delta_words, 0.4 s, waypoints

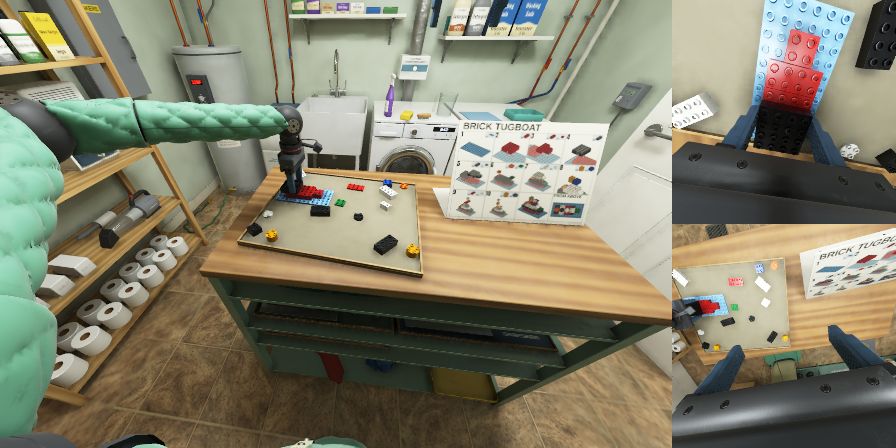R 265 -17 623, 0 100 0, 100 0 -8, 110. L -142 411 692, 0 100 0, -21 0 -98, 62. Camera 470, 0 65 76, 100 0 0

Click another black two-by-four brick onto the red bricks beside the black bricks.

R up 1 tipaway 0 L up 1 tipaway 0 open 11
